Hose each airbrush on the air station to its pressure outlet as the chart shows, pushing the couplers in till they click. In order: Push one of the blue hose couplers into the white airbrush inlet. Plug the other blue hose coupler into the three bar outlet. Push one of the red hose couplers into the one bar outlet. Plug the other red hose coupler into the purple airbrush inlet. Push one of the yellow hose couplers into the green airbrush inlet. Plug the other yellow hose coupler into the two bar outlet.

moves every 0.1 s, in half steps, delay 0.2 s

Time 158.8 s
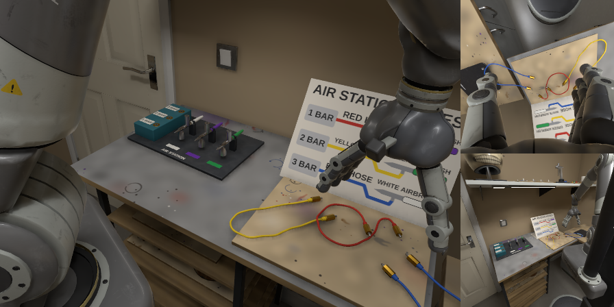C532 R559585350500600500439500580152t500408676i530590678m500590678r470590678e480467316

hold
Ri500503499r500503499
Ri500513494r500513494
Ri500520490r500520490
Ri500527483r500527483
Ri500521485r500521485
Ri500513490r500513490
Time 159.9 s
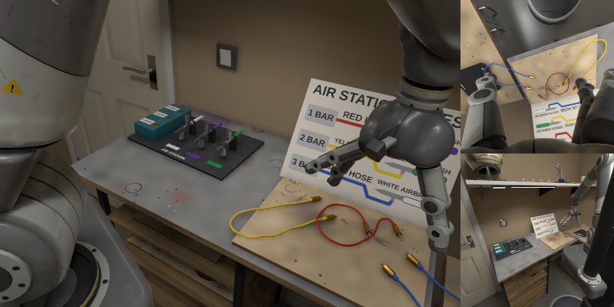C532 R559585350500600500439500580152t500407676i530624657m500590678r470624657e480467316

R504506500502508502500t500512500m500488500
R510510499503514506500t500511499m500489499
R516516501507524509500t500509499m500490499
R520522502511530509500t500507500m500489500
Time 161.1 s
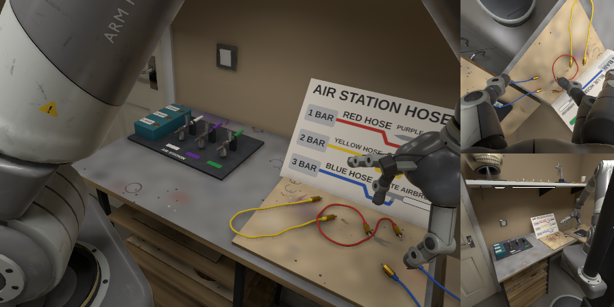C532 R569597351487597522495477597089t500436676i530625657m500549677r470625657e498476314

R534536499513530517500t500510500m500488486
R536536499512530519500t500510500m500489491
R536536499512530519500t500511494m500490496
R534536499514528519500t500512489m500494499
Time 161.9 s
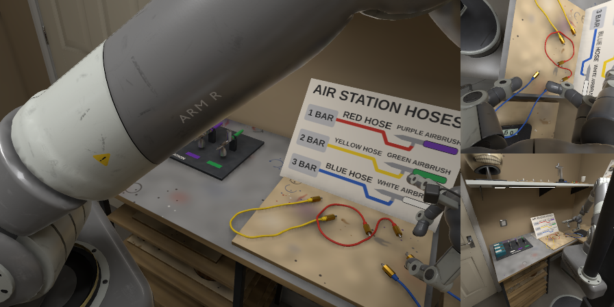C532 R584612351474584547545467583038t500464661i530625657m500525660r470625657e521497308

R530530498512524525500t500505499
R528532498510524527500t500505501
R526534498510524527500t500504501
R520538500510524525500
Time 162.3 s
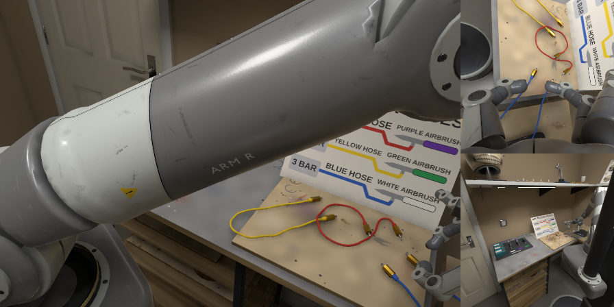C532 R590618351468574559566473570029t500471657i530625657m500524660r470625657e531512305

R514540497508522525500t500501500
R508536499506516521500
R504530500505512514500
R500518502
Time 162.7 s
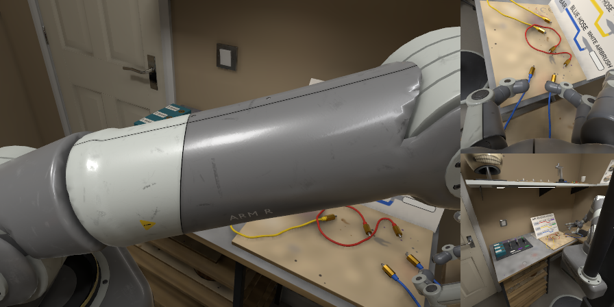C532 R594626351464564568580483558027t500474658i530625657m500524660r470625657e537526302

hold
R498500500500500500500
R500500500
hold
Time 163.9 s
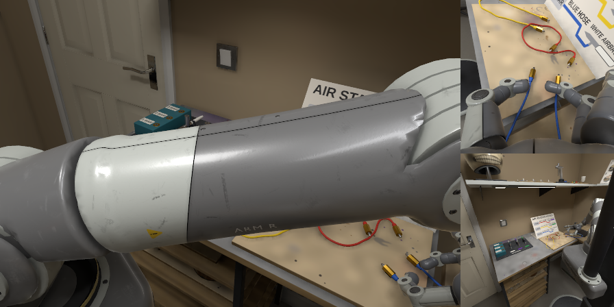C532 R590634357465562570582485555027t500474658i530625657m500524660r470625657e538529303

R484532521
R491526513
R496518506
R498510502
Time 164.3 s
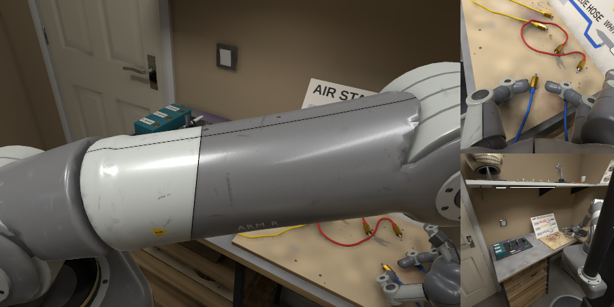C532 R586642362465562570583485555027t500474658i530625657m500524660r470625657e539531305

hold
hold
Rt500504501m500495500
hold
Rm500495500
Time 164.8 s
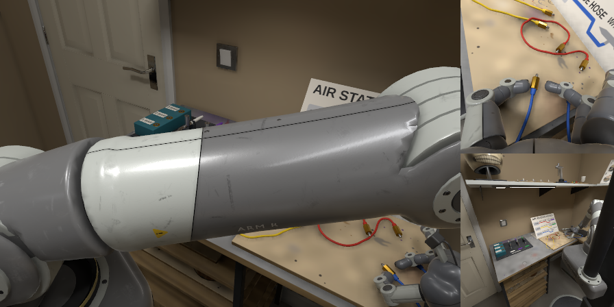C532 R586642363465562570583486554026t500474657i530625657m500524660r470625657e539532306

Rt500503500m500495500
Rt500503500m500495500
Rt500503500m500495500
Rt500504500m500495500
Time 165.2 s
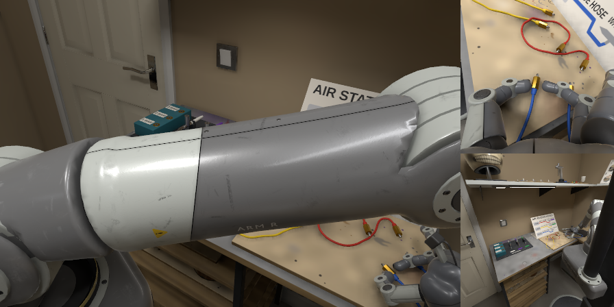C532 R585642362465562570583486554016t500478658i530625657m500517660r470625657e539531306

Rt500504500m500495500
Rt500499501m500498500
Rt500505497i500497503m500490494r500497503
Rt500511494i500493506m500480487r500493506
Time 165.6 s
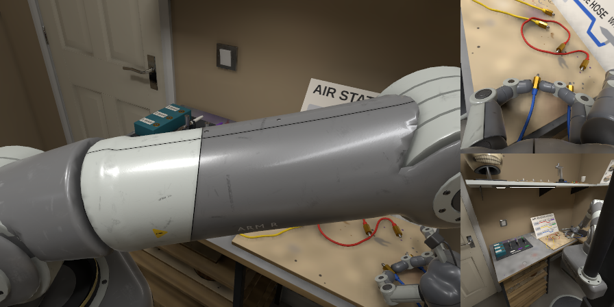C532 R585642363465562570583486554009t500480658i530625657m500513661r470625657e539531306

Rt500517491i500493506m500474481r500493506
R500502500t500516491i500492506r500492506
R500496500t500518491i500492506m500473481r500492506
R500488500t500518490i500492506m500472480
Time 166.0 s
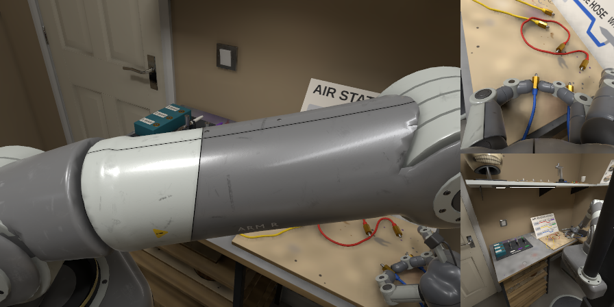C532 R586642363465562570583486554008t500481657i530619662m500512660r470621660e539531305

R498476500i500492505r500492506
R500470500i500492505r500492505
R500472500t500514492i500492505m500475483r500492505
R500482502t500511494i500492505m500480487r500492505
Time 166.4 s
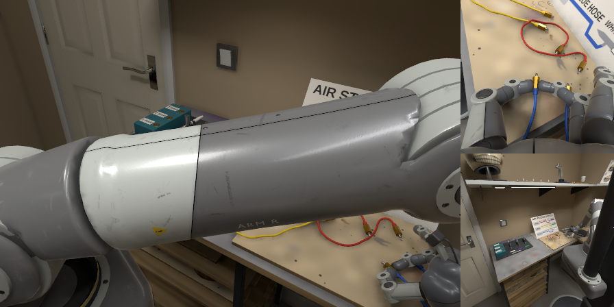C532 R585639363465562570583485554007t500482658i530608669m500512661r470613666e538528305

R500492502t500507496i500491504m500485491r500492505
R500498500i500495503r500492505
Ri500497501r500491504
Ri500497501r500494503
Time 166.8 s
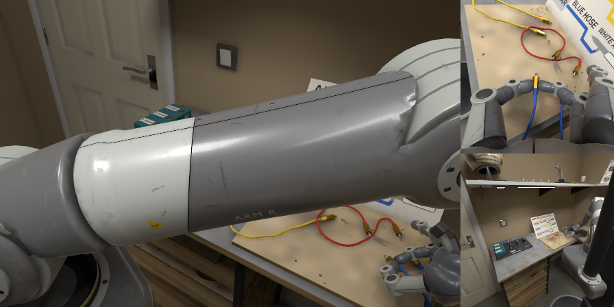C532 R585636363465562570583485554007t500481658i530598675m500512661r470603672e537526305

R500494500i500499500r500496502
R500482500i500498500r500498501
R496464502
R487446507496498498500
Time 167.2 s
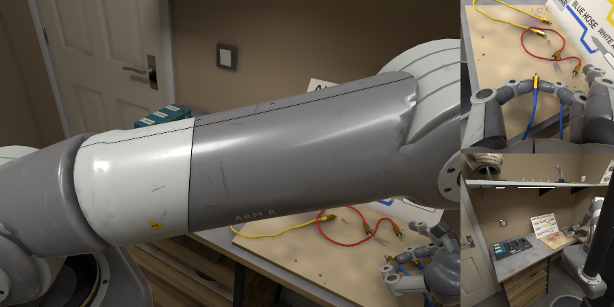C532 R586635363465562570583485554007t500481658i530595676m500512661r470596676e537525305

R471440516490492497500e471434530
R450444528484488497500t500509496i500501500m500484490
R433452539478484494500t500510494m500481487
R418460545475478492500t500512493m500479486
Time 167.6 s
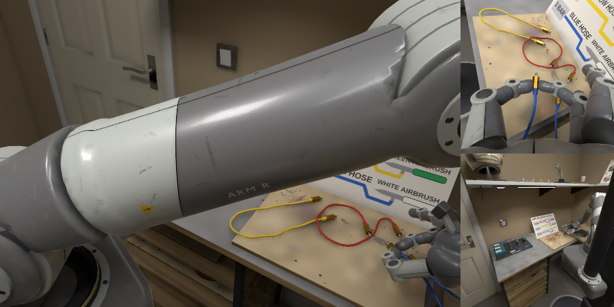C532 R581623365464566566580487558007t500481658i530594676m500512661r470594677e530511310

R410466551471476492500t500514491m500477483
R408468551469478491500t500516490m500475481
R408466551469478491500t500518489m500472479
R406466550469476491500
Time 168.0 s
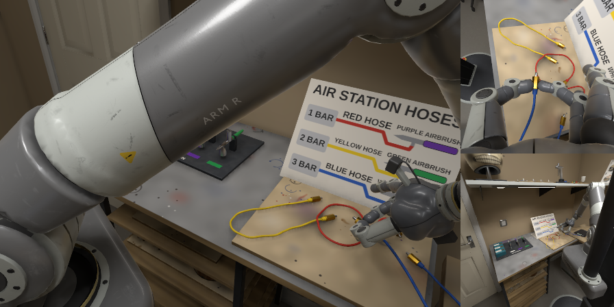C532 R563615375460580546570494571007t500481658i530595676m500511661r470594677e516494324

R408466551469476491500t500519488m500471479
R408468551470476494500
R408468551470476494500
R408468551469476491500
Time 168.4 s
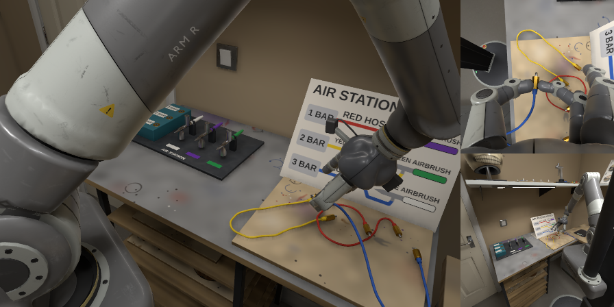C532 R542608385461590520558507581007t500481659i530595676m500511661r470594677e500483337

R405470552471476490500
R405474552473476490500
R407482555479476488500
R409490557485474485500
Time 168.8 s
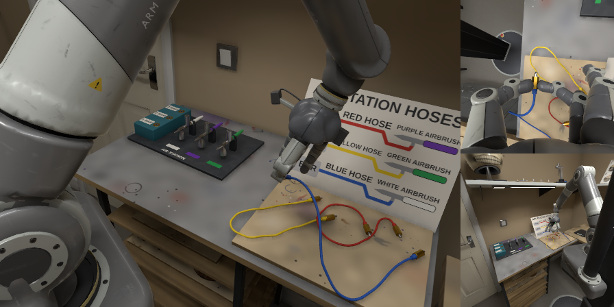C532 R522601396466594493544522587006t500481659i530595676m500511661r470594677e486478346

R407496559489472483500
R407500561494472481500
R409504559495472482500
R409504559497470482500i500499500m500474481
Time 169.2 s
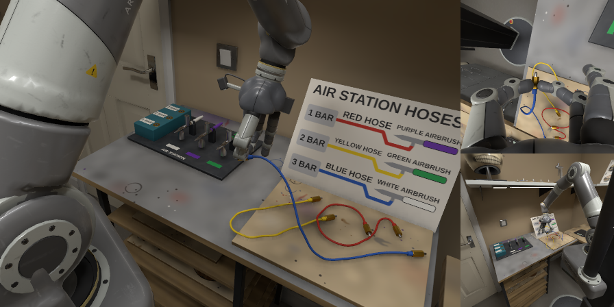C532 R502600408481596478529527592006t500481659i530595676m500511661r470594677e474477354

R409504559498470480500t500515490i500496502m500478486r500497501
R409504559498472480500t500512492i500494502m500483490r500495502
R430502546497478486500t500511493i500497501m500485491r500497501
R466502521498490494500t500513492i500501500m500482489r500501500
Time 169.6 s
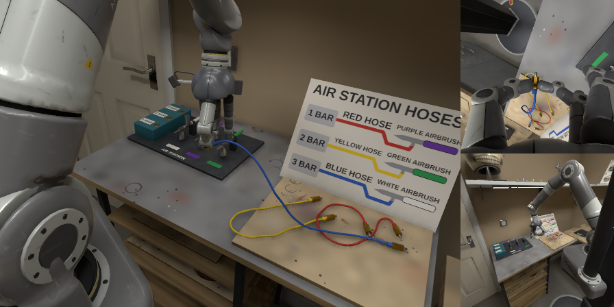C532 R482601421501596473512527596006t500481659i530592677m500511661r470593677e463478361

Rt500511494m500486492r500501499
Ri500502499m500486491r500502499
Ri500501499
R490500505500496498500i500502499r500502499
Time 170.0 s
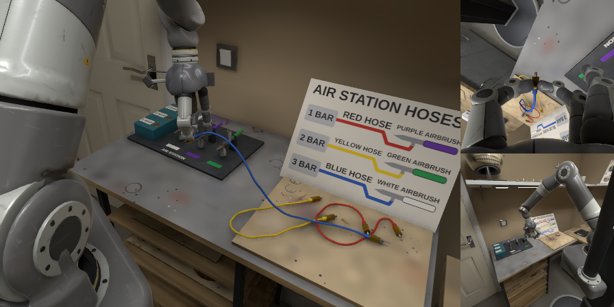C532 R476601425507596472507527596006t500481659i530592677m500511661r470592677e460479363

R458500527499486490500
R426502550497476484500
R409504561496472480500t500511493m500484490r500501500
R415504563498472480500t500513491m500481488
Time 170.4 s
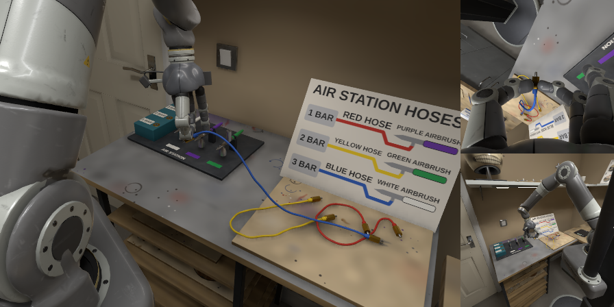C532 R470601429513595473501527596006t500481659i530594676m500511661r470594676e455481367

R438502567504474480500t500515490m500479486
R462500577510476481500t500511493i500498501m500484490r500498501
R487498587513480483500t500512492i500499500m500483489r500499500
R506494597517482483500t500514491m500480487
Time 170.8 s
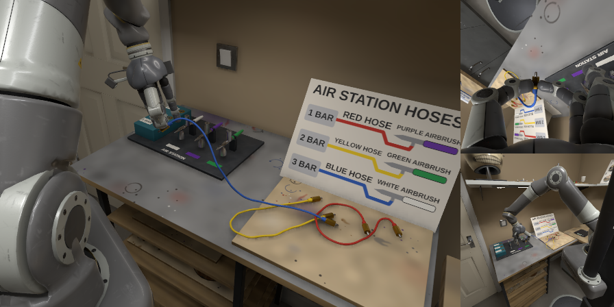C532 R454601444533592477486528595006t500481659i530594676m500511661r470595676e443489377

R516492600521482484500t500516490i500501500m500478485
R520492602523482484500t500517488m500475483r500501500
R520494602523480484500t500519487i500501500m500473481
R522494602523480484500t500520486m500472479
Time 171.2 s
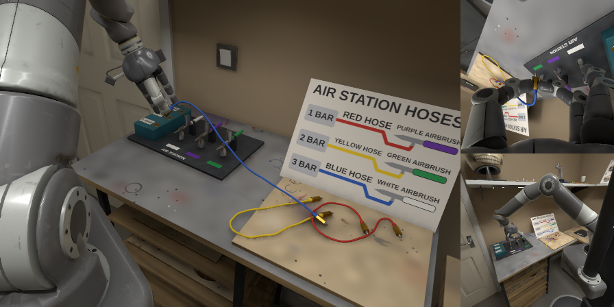C532 R456600466546589494476518595006t500481659i530594676m500511661r470594676e438497383

R522494600523482484500
R520498594521484484500
R518514576517486487500
R512528553513488491500
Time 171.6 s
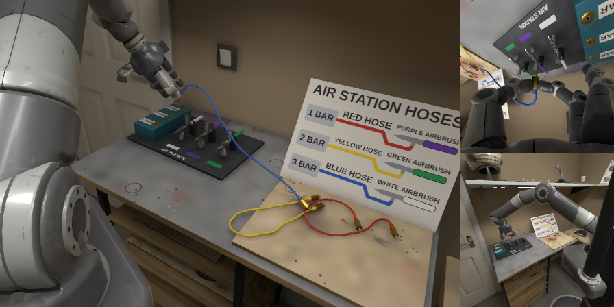C532 R460599489556582514466507594006t500481659i530594677m500511661r470594677e435506390

R510540529508492495500
R505544510
R504538502
R504526500502500500500t500518487i500499500m500474482
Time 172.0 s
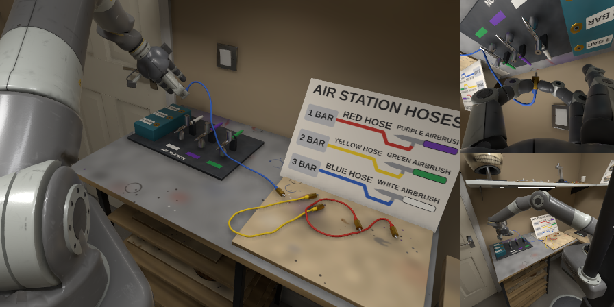C532 R462606499559577524460503591006t500481659i530594677m500511661r470594677e434513394

R502512498t500515490i500496501m500479487r500497501
Rt500512492i500495502m500484491r500495502
Rt500511493i500498501m500486492r500497501
Ri500501500r500501500
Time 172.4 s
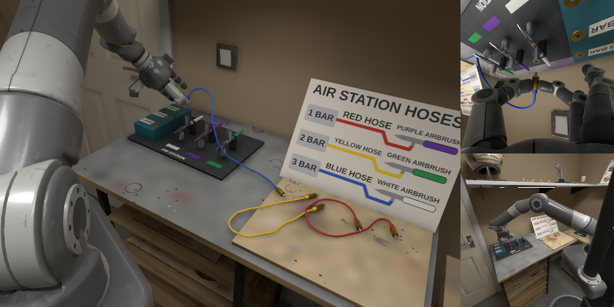C532 R462611499559577524460502592006t500481659i530592677m500511661r470593677e434514394

Ri500503499r500502499
hold
hold
R500502500505500490500i500502499r500502499
R500506500509500483500
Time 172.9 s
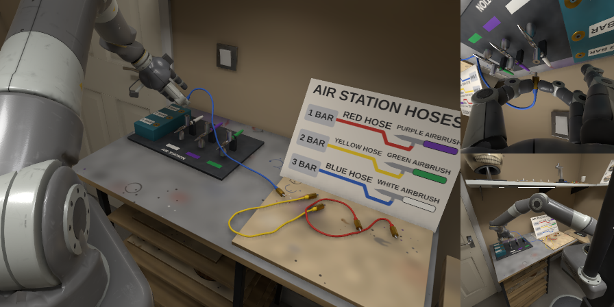C532 R462611499559577525460502592006t500481659i530593677m500511662r470593677e434514394

R498510500512500473500t500511492m500484490
R502512498515500467500t500513491m500481488
R502514498515500465500t500515490m500479486
R502512498515500465500t500516489m500476484
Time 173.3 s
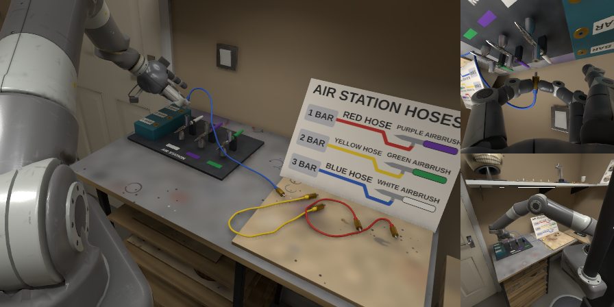C532 R463612500570565530460501592006t500481659i530594676m500511662r470594676e424518394

R500512500515500467500t500518488m500474481
R500512500514500471500t500519487m500471479
R500512500508498481500
R500512498
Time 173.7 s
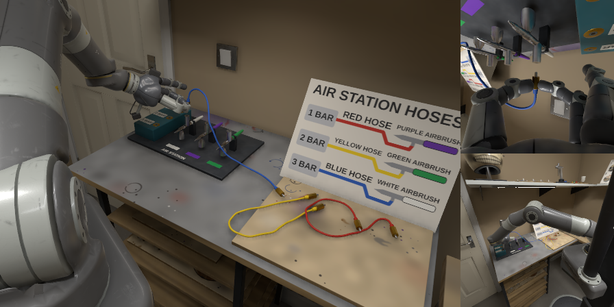C532 R463614500583543536460500592006t500482659i530594676m500511662r470594676e413529395

R500512498500500498500t500518488i500499500m500473481
R500512498t500515490i500497501m500478485r500497501
R500512500t500512492i500495502m500483489r500495502
R500512500t500510493i500498501m500485491r500497501
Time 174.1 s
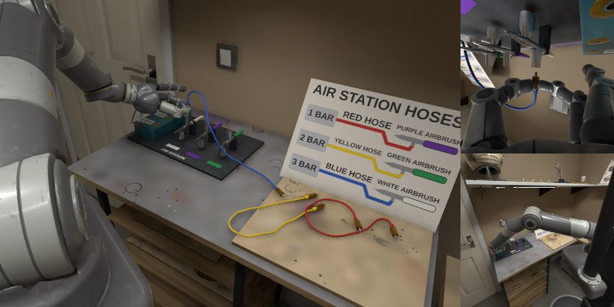C532 R463617500585537537460501592006t500482659i530594677m500511662r470594676e411532395

R498510498i500501500r500501500
R498510498t500511493m500484490
Rt500513492i500502499m500481488r500503499
Rt500512492m500482488r500501500
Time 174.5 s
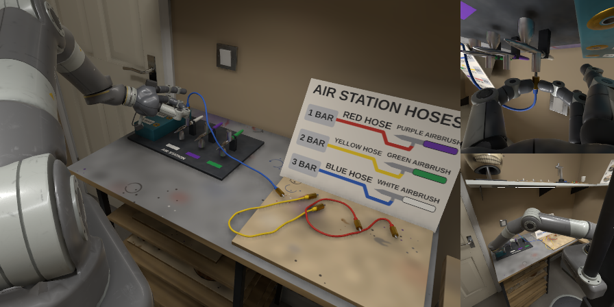C532 R463618500585537537460501592007t500482658i530592677m500511662r470592677e411534396

R502498500t500513492m500481488
Rt500514491i500501500m500478486r500501500
Rt500516490m500476483
R502502500t500518489i500501500m500473481
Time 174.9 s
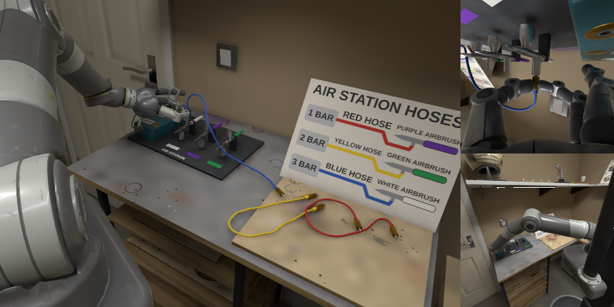C532 R463620499585537537460501592007t500482658i530594677m500511662r470594677e410534396

R502508500t500519487m500471478r500500499
R502512500
R502514502
R504514502
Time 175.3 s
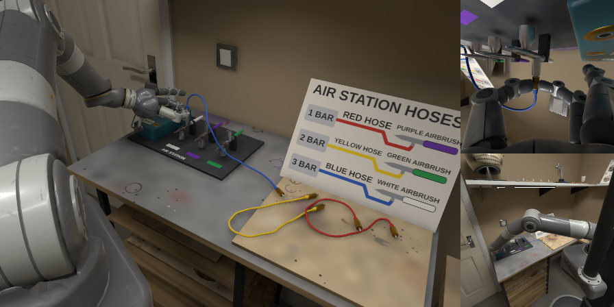C532 R463620499585537537460500592006t500482659i530595677m500511662r470594676e410535396

R504514502
hold
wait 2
R504518502
R504524502
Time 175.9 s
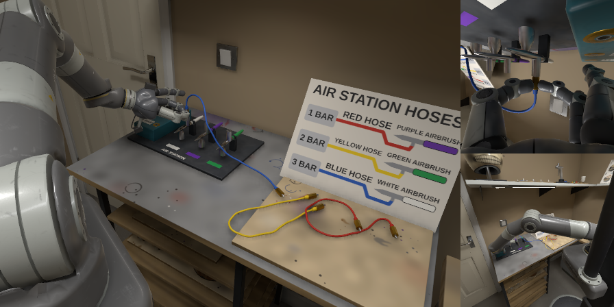C532 R463620499585537537460500592007t500481659i530595677m500511662r470594676e410535396

R504528502
R504530502
R504530502
R504532500
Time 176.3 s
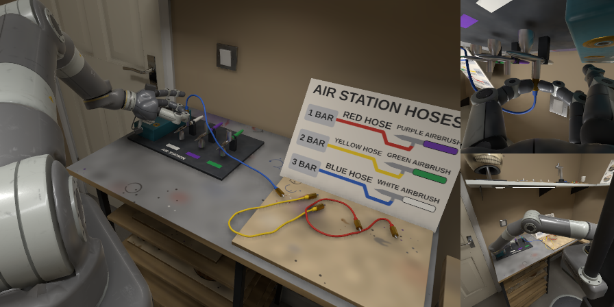C532 R463621499586536537460500592007t500481659i530595677m500511661r470594676e410536396

hold
hold
R504522500
R504512500
R504502500
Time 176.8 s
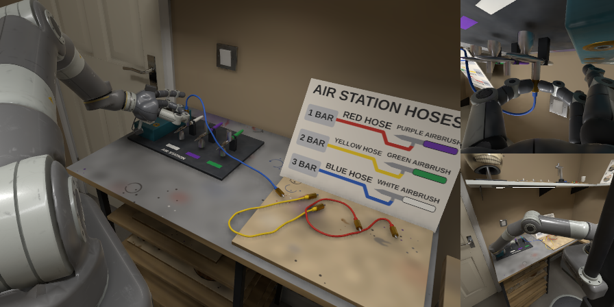C532 R463622499585536537460500592007t500481659i530595677m500511661r470594676e410536396

R504494500
hold
R504494500
hold
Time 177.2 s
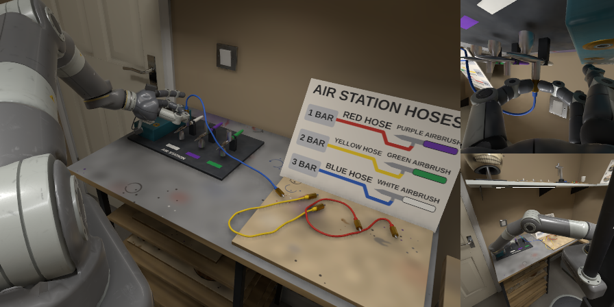C532 R463622499585537537460501592007t500481659i530595677m500511661r470594676e410535396

hold
R500498498
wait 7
Rt500514492m500479486
Rt500504498m500493497
Rt500499500m500501500
Rt500497500m500502500
Rt500496500m500504500
Rt500495500i500502499m500506500r500502499
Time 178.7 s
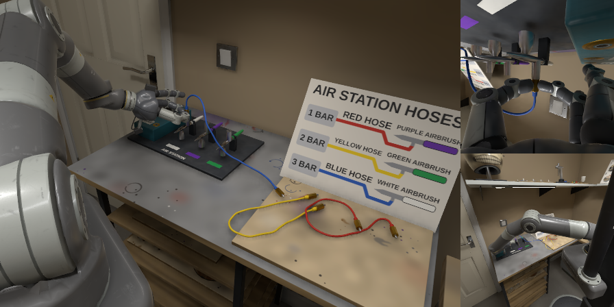C532 R463621499585537537460501592007t500481659i530595677m500511661r470594676e410535396

R500502500t500491499i500516491m500512499r500514493
Rt500495499i500519489r500517491
Rt500498499i500519488r500520488
Ri500515489m500502500r500517488
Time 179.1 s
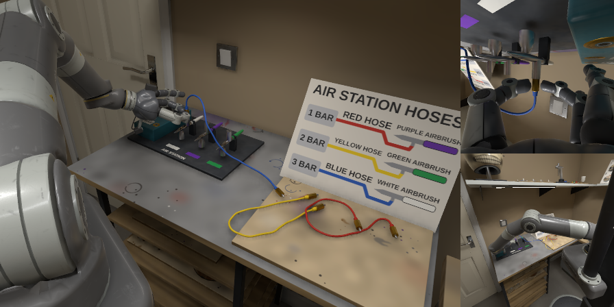C532 R463621499585537537460501592023t500474658i530604672m500520661r470602672e410535396

Ri500511492r500512491
Ri500507494r500507494
hold
R496494498
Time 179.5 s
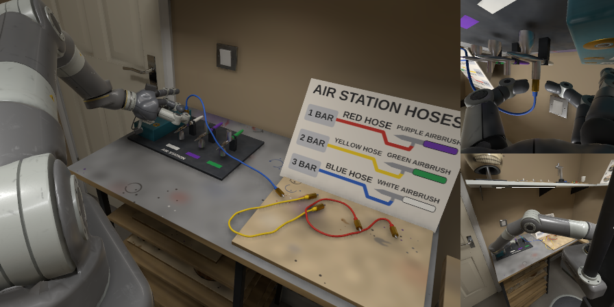C532 R463621499585537537460501592028t500473657i530622659m500524660r470622659e410535396

R490486495i500501499r500501499
R481476492
R475468486
R476466478496500502500
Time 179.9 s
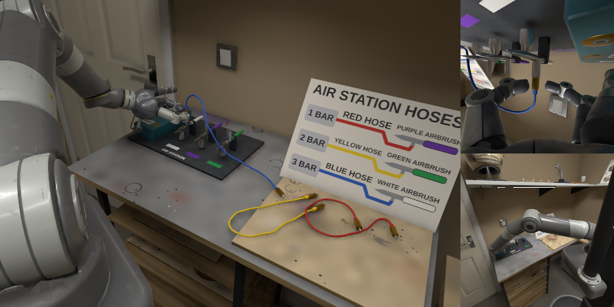C532 R461620499585537537460501592028t500473658i530624657m500524660r470624657e409533395

R481468466488498505500
R494472455479498508500
R506478446473498510500
R515482439467496511500
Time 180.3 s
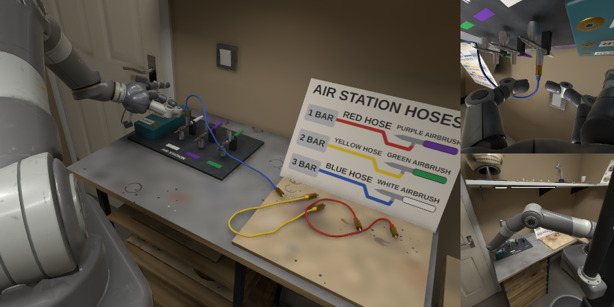C532 R456613493584541536458506591028t500473658i530624657m500524660r470624657e409521390

R517484435465496513500
R517484435465496513500
R519484435463496513500
R517484437463498513500
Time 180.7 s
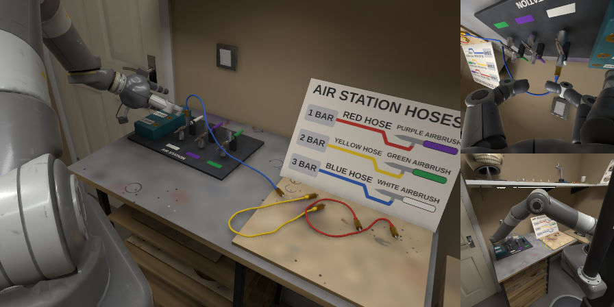C532 R459609479578556527454523585028t500473658i530624657m500524660r470624657e416505385

R517484435463498513500
R519484435463496513500
R519482437465496513500
R519484437465498515500
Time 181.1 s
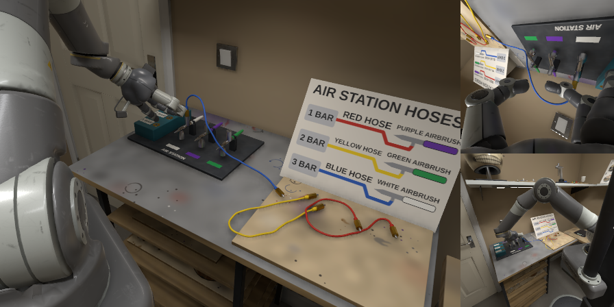C532 R462606465572568513447541574028t500473658i530624657m500524660r470624657e425495379

R521486442463496515500
R532486452465494513500
R547488466467492515500
R564492483468488517500
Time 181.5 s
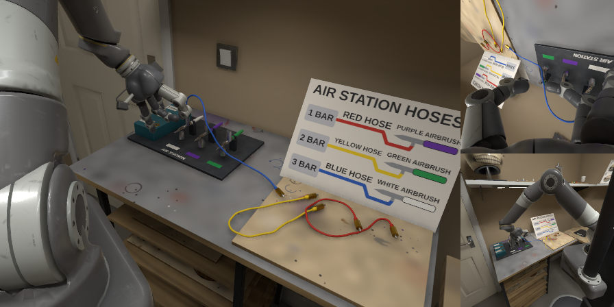C532 R467603451564577497439553559028t500473658i530624657m500524660r470624657e433489376

R578496498470486520500
R586498507472484520500
R579498511478486518500
R548498506487492511500
